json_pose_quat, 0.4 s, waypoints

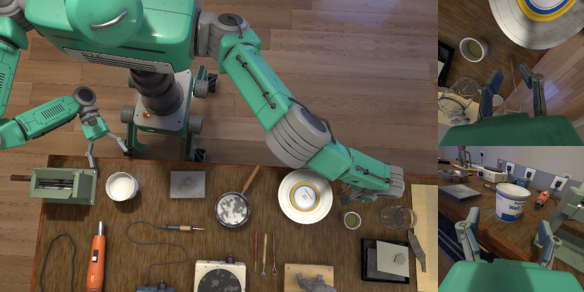R 362 -45 62, 81 57 -9, 58 -82 0, 100. L 349 739 102, 7 -3 -100, -64 -77 -2, 34. Camera 454 328 1182, -17 -2 -99, -15 99 1
{"right": {"position": [0.362, -0.045, 0.062], "rotation": [0.203, -0.704, -0.224, -0.642], "gripper": 0.100}, "left": {"position": [0.349, 0.739, 0.102], "rotation": [0.002, 0.940, -0.338, 0.039], "gripper": 0.034}}

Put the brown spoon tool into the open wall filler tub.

{"left": {"position": [0.346, 0.754, 0.062], "rotation": [-0.003, 0.931, -0.365, -0.001]}}
